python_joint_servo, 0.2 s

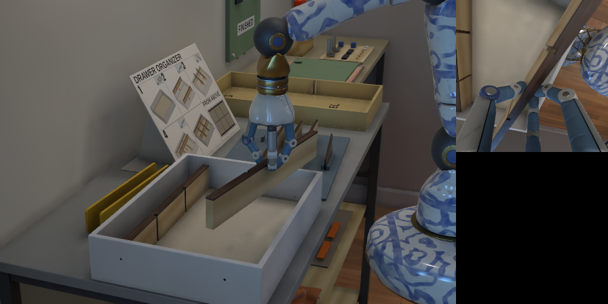R joints 23 7 37 109 -5 66 -138, 433 75 173, 0 0 -100, -90 43 0, 8, tips 0 -18 145, 6 7 142, -6 7 143. Torso joints 484. Camera 368 1355 696, 11 -93 -36, -99 -12 0
arm.servo_j([0.394, 0.127, 0.642, 1.896, -0.084, 1.146, -2.416])
arm.gripper.move(0.008)
arm.move_thumb(0.000, -0.018, 0.145)
arm.move_index(0.006, 0.007, 0.142)
arm.move_middle(-0.006, 0.007, 0.143)
torso.move(0.484)

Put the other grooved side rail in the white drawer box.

arm.servo_j([0.360, 0.136, 0.682, 1.901, -0.087, 1.133, -2.507])
arm.gripper.move(0.025)
arm.move_thumb(0.000, 0.015, 0.124)
arm.move_index(-0.021, -0.012, 0.114)
arm.move_middle(0.022, -0.013, 0.114)
